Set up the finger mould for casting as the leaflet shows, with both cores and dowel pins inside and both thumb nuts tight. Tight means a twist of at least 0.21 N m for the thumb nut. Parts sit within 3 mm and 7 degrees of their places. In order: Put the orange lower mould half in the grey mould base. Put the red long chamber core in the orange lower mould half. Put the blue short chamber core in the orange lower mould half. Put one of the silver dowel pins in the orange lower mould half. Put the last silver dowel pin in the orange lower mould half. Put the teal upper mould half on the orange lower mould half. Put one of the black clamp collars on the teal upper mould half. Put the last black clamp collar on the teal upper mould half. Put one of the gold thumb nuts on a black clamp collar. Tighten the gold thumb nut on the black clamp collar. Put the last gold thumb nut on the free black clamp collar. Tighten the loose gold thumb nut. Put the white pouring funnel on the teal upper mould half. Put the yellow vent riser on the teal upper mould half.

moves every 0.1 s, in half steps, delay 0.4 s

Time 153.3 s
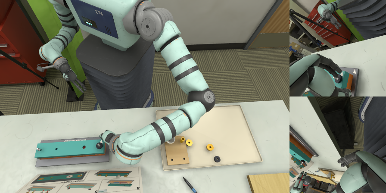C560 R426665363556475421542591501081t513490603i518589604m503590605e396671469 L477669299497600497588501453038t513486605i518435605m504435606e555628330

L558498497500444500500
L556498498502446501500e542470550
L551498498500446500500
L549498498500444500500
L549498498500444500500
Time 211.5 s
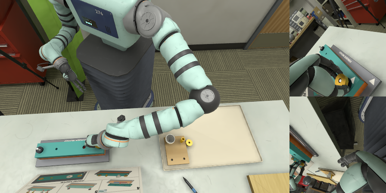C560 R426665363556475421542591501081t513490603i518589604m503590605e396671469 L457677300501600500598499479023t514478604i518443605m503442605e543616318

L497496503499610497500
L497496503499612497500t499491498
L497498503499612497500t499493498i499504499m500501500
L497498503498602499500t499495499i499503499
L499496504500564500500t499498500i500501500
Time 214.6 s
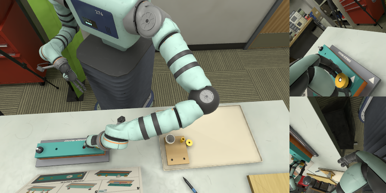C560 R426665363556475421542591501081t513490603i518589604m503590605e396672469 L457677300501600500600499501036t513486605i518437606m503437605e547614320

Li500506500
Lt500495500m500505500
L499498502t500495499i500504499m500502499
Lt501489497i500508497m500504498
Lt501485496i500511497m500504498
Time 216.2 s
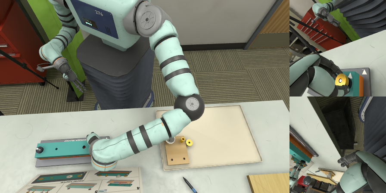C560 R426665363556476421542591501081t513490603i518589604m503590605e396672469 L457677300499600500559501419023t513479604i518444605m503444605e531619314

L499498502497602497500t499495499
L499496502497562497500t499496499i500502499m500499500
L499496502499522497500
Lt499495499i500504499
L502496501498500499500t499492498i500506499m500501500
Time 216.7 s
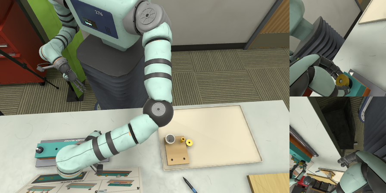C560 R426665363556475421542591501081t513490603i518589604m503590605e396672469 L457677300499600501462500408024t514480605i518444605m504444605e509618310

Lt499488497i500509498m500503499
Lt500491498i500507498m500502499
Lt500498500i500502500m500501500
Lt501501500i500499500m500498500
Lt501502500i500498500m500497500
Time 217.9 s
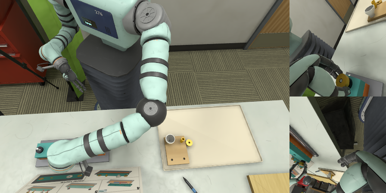C560 R426665363556475421542591501081t513490603i518589604m503590605e396672469 L457677300500600500453500412031t513483604i518439606m504439604e507617310

hold
L502496501500492500500
L502496501500454500500
L501496503500412500500
L501498503499394502500
L502498501499390502500
L502496501501392503500e587502519
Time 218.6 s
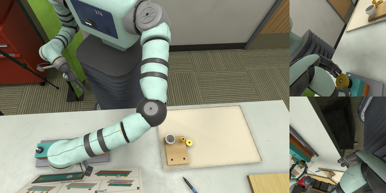C560 R426665363556475421542591501081t513490603i518589604m503590605e396672469 L457677300500600500460500408036t513485604i517436606m504437606e509618310

L501496503502390501500
L499496502500390500500
L499498502499390502500
L501498503499390502500
L501496503499398502500
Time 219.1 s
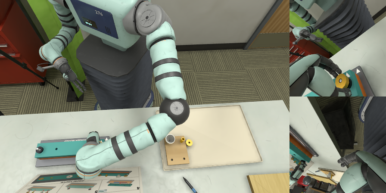C560 R426665363556475421542591501081t513490603i518589604m503590605e396671469 L457677300501600500555499417036t513485604i517436606m504437606e531619314

L499496504499438504500
hold
L499496504499496502500
L499496502t499497500i500504500m500503500
Lt499495500i500506500m500506500
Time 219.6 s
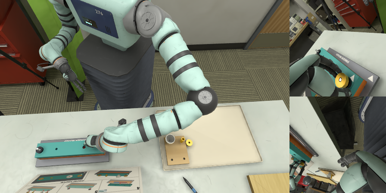C560 R426665363556475421542591501081t513490603i518589604m503590605e396671469 L457677300501600500600499499036t513485604i517436606m504437606e547613320

Li500506500
Lt500496500i500504500m500504500
Lt500499499i500503499m500500499
Lt501494499i500505499m500501499
Li500506499
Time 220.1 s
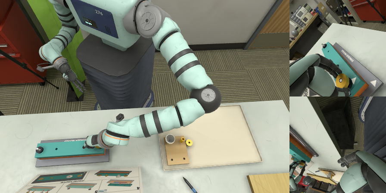C560 R426665363556475421542591501081t513490603i518589604m503590605e396671469 L457677300500600500600500503029t512482604i517440606m504440606e547613320

Li500505499
L499498502500508500500t500493499i500507499m500503500
L501498503501546498500t500492498i500508498
L501498503500588500500t501490498m500504499
L499498502500606500500t500491498i499508498
L499496502500610500500
L499496502500612500500
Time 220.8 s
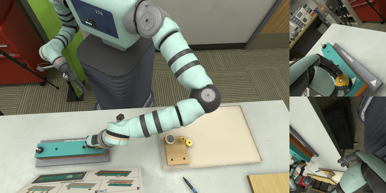C560 R426665363556475421542591501081t513490603i518589604m503590605e396671469 L457677300501600500600499496024t513479604i518443606m504443605e545614319

L499496502500612500500
L499496502501610498500
L499496502499610497500t499492498i500506498m500503499
L499496502498610499500t499493498m500502499
L499496504498602499500t499495499i500504499
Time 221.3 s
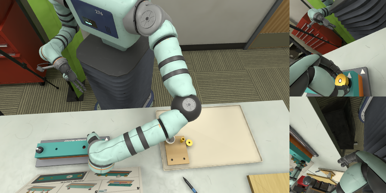C560 R426665363556476421542591501081t513490603i518589604m503590605e396671469 L457677300499600500550500413023t513479604i517443605m504443605e526619313

L499496502499564497500t500498500i500501500m500501500
L499496502t500499500i500499500m500499500
Lt500501500i500499500m500498500
L499496502500502500500t499501500i500498500m500497500
Lt499502500i500497500m500497500
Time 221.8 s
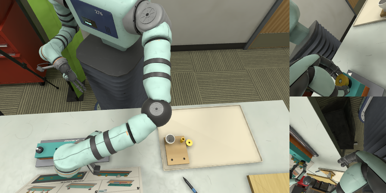C560 R426665363556475421542591501081t513490603i518589604m503590605e396671469 L457677300499600500457499410023t513480604i518444605m503444605e508617310

Lt499505500i499494500m500495500
Li500495500
L501498503t500503500m500497500
Lt500501500
hold
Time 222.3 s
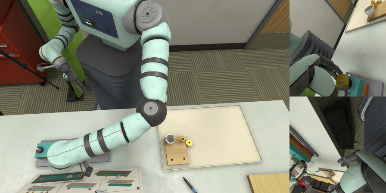C560 R426665363556475421542591501081t513490603i518589604m503590605e396671469 L457677300500600500453500412029t513482604i518440605m503441605e507617310

hold
L501496503500492500500
L501496503500454500500m500499500
L501498503500412500500
L501498503500394500500
L502496501500390500500e583504511
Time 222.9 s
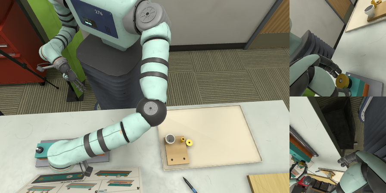C560 R426665363556475421542591501081t513490603i518589604m503590605e396671469 L457677300500600500455500411036t513485604i518436605m503437605e507617310

L502496501499390502500
L499498502499390502500
L499496502501390503500
L500496500501390503500
L502498501499388502500
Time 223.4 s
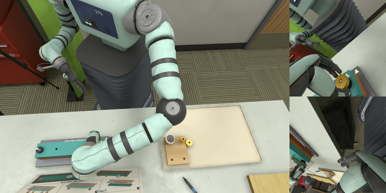C560 R426665363556475421542591501081t513490603i518589604m503590605e396672469 L457677300501600499546499411037t513485604i518436605m503436605e527619313

L501498503499398502500
L498494506501438504500e525474508
hold
L499498504499496502500
L499498502t500497500i500503500m500502500
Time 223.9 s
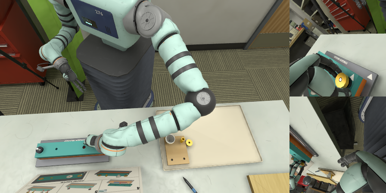C560 R426665363556475421542591501081t513490603i518589604m503590605e396672469 L457677300501600500600499493037t513485604i518436605m503436605e546614319

Lt500495500i500505500m500504500
Li500505500m500504500
Lt500495500i500505500m500504500
L499498502t500499500i500501500m500502500
Lt500496499i500503499
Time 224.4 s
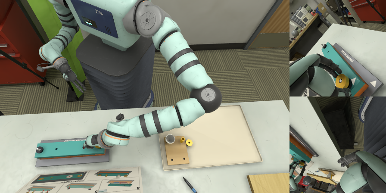C560 R426665363556475421542591501081t513490603i518589604m503590605e396671469 L457677300500600500600500503033t513483604i518438605m503438605e547612319

Lt500490497i500507498m500502499
Lt501483496i500511497m500504499
Lt501484496
Lt501484496i499511497m500504499
L499496502501508498500i499512497
L499498502499546497500i499511497
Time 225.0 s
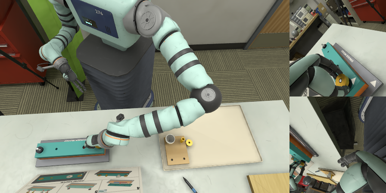C560 R426665363556476421542591501081t513490603i518589604m503590605e396671469 L457677300500600500600500503023t513479604i518443605m503443604e547612319

L499498502498588499500t501486496
L499496502500606500500t501488497i500509498m500502500
L499496502502610501500t501489497
L499498504502610501500t501490498i500508498m500501500
L499498504500610500500t501491498i499508498
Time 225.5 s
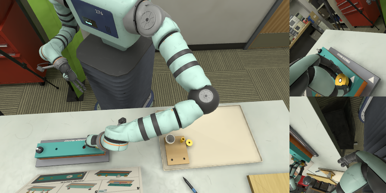C560 R426665363556475421542591501081t513490603i518589604m503590605e396671469 L457677300501600499595499469022t513478604i518443605m503444604e543615318

L499496504498610499500t501492498i499507498
L499496504499610497500t501493499i499506499m501500500
L499498502499612497500
L499498502499604497500t499493498i500505499
L501496503499564497500
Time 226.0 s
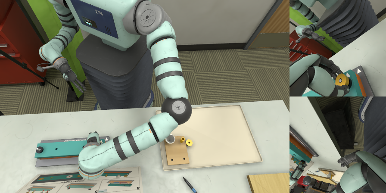C560 R426665363556476421542591501081t513490603i518589604m503590605e396671469 L457677300499600500522501402023t513479604i517443605m503444605e521618312

L501498503498522499500t499494499i500505499
L501498503498504499500t499493499
Lt499491498i500507498
Lt499493499i500505499
Lt500498500i500502500
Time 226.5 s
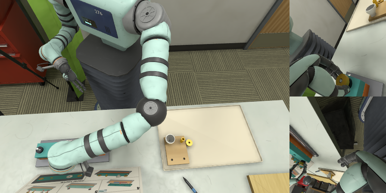C560 R426665363556475421542591501081t513490603i518589604m503590605e396671469 L457677300499600501453500412023t514479604i517443605m504443605e507617310

Lt500501500i500499500m500499500
Lt500501500i500498500m500498500
Lt500502500i500498500m500497500
Lt500502500i500497500m500497500
Lt500505500i500495500m500496500
Lt500503500
Lt499502500m500497501
hold
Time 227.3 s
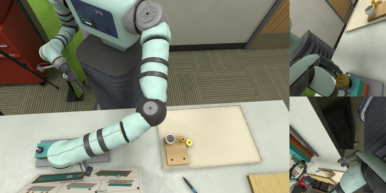C560 R426665363556475421542591501081t513490603i518589604m503590605e396671469 L457677300500600500453500412028t514482605i518441606m504441605e507617310

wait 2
L502496501500492500500
L502496501500454500500
L501496503500412500500
L501496503500394500500
L501498503499390502500e583502509
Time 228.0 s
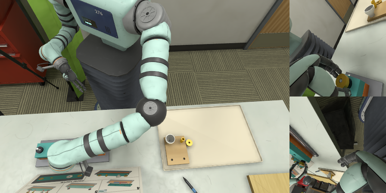C560 R426665363556475421542591501081t513490603i518589604m503590605e396671469 L457677300500600500454500411036t513485605i518437606m504437606e507617310

L501498503499390502500
L500496500499390502500
L500496500501390503500
L499496502501398503500
L499496504501436504500
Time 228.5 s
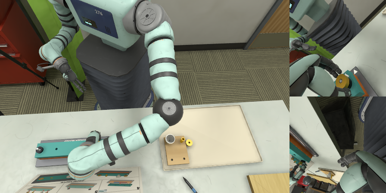C560 R426665363556476421542591501081t513490603i518589604m503590605e396672469 L457677300501600499537499407036t513485605i518437606m504437606e527618312

L499496504
hold
L499496502500500500500t500496500i500503500m500504500
Lt500494500i500506500m500506500
L501498503t500494500
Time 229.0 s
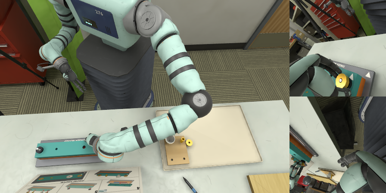C560 R426665363556475421542591501081t513490603i518589604m503590605e396672469 L457677300500600500592500462036t513485605i518437606m504437606e542616317

Lt500497499i500502499m500501499
Lt500492498i500504499m500502499
Lt501488497i500507498m500503498
Lt501484496i500510498m500505499
Lt502484496m500505499
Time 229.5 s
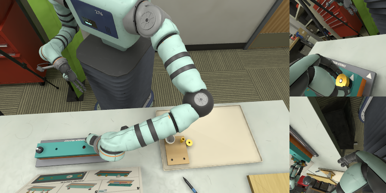C560 R426665363556475421542591501081t513490603i518589604m503590605e396672469 L457677300500600500592500462026t513480605i518441606m504442606e542616317

L499496504500506500500t502484495i499510497
L499496504498546499500t502485496
L499496502498588499500t501487497i499508498
L499496504501606498500t501489497i500507498m500503499
L499496504501610498500t501490498i500506499
L499496504500610500500t501491498i500505499m500502499
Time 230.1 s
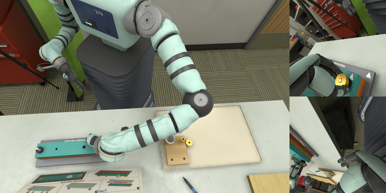C560 R426665363556476421542591501081t513490603i518589604m503590605e396672469 L457677300500600499586500449022t513478604i517443605m504443605e539617316

L499496504498610499500t500492498
L501496504498610499500t500493498i500504499m500501499
L501496503499610497500m500501500
L499496502499610497500
L499496502498602499500t500493499i500503500e451478496
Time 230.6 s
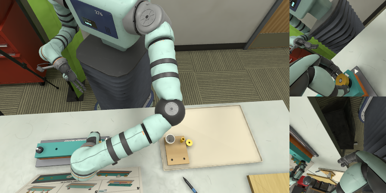C560 R426665363556476421542591501081t513490603i518589604m503590605e396672469 L457677300499600500500500400023t513479604i517443605m503444605e516619311

L501496503498564499500t500498500i500501500m500500499
L501496503499524497500t500501500i500500499
Lt499502500i500499500m500498500
Lt499502500i500498500m500497500
Lt499503500i500497500m500497500
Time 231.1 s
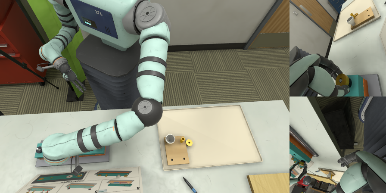C560 R426665363556475421542591501081t513490603i518589604m503590605e396672469 L457677300499600500422499437024t514479605i517442605m503444605e503615310

Lt500504500i500496500m500496500
Lm500496501
hold
Lt500501500i500499500m500498501
Li500499500
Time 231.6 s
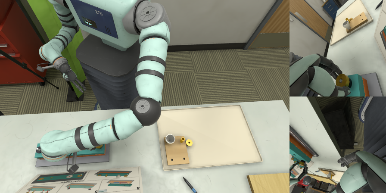C560 R426665363556475421542591501081t513490603i518589604m503590605e396672469 L457677300500600500421500439030t513483605i517439605m503440604e502614310

Lm500499500
L501498503500492500500
L501498503500454500500
L501496503499412502500
L501496503499394502500
L502498501502390501500
L502498501502390501500
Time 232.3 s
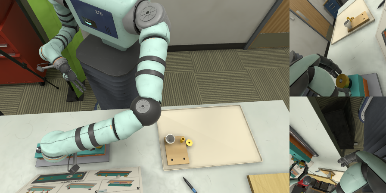C560 R426665363556475421542591501081t513490603i518589604m503590605e396672469 L457677300500600500431500427036t513485605i517437605m503437605e503614310

L501496503499392502500
L501496503499392502500e590496516
L499496502501390503500
L499498502501390503500
L499496502499398502500
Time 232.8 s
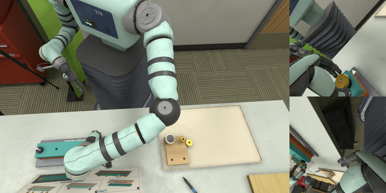C560 R426665363556475421542591501081t513490603i518589604m503590605e396672469 L457677300501600499527499404036t513485605i517437605m503436605e521616311

L501494503499438504500
L499496504501478504500
hold
L499498502t500497500i500502500m500503500
Lt500495500i500504500m500505500
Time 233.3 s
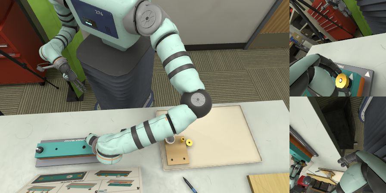C560 R426665363556475421542591501081t513490603i518589604m503590605e396672469 L457677300500600499592500460036t513485605i517437605m503436605e541612316

Lt500495500i500504500m500505500
Lt499495500i500504500m500505500
Lt500499500i501500500m500501500
Lt500494498i500503499m500501499
Lt501489497i500506499m500503499
